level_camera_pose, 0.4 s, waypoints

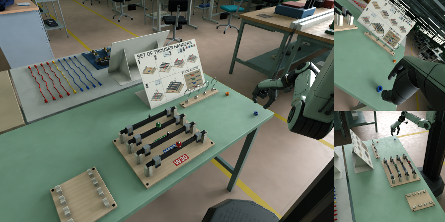R 499 629 845, -1 100 1, -61 -1 80, 22, tips 19 27 148, 20 85 150, 8 52 89, -14 48 80. Base. Camera 709, 1 63 77, 100 -2 0
R625657461499600501439499580022t500500500i500500500m500500500r500500500 B500500500

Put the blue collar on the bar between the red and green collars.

R629658460500600500439500580022i500499499
